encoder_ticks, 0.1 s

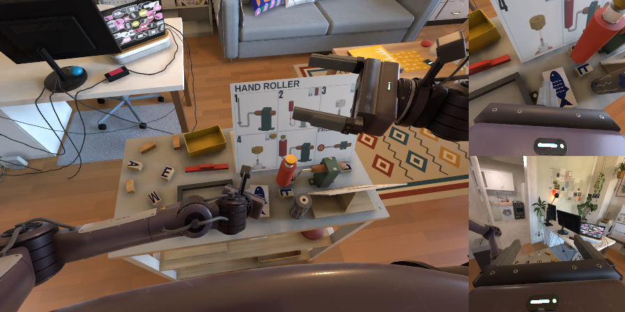R joints -11 42 40 138 -62 25 -118, 406 -174 450, 48 87 -7, 87 -47 13, 110. L joints 39 24 -88 107 -11 -63 -107, 404 -97 64, 54 -34 -77, -53 -85 0, 0. Torso joints 844. Base. Head -8 56. Camera 125 -12 693, 55 -8 -83, -14 -99 0
1922,2526,2499,3622,1346,2333,707,110,2489,2321,1051,3264,1928,1333,836,0,844,0,0,2048,1957,2684

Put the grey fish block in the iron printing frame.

1922,2526,2499,3622,1346,2333,707,110,2494,2280,1017,3264,1988,1246,867,40,844,0,0,2048,1957,2684
